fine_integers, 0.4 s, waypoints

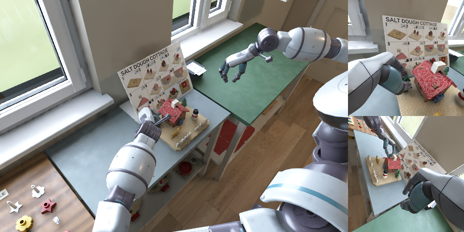R 611 -350 202, 0 1 -100, 76 65 1, 21, tips 21 37 154, 30 78 155, 6 79 154. L 741 43 75, 2 -61 -79, -99 8 -9, 5, tips 24 -47 152, 29 -74 154, 6 -71 151. Base. Camera 226 533 926, 42 -50 -75, -72 -69 6
61135,-35009,20161,13232,28488,122,2131,2126,3679,15359,2997,7844,15489,559,7857,15408,74150,4264,7531,17625,-19596,6897,547,2424,-4681,15239,2936,-7427,15429,575,-7109,15092,0,0,0

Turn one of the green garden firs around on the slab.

61130,-34990,20182,13247,28468,135,2125,2110,3686,15361,2999,7840,15491,561,7836,15401,74172,4448,7722,17623,-19606,6919,1385,2319,-4277,15241,2936,-7843,15432,574,-7521,15095,-4,-15,-3
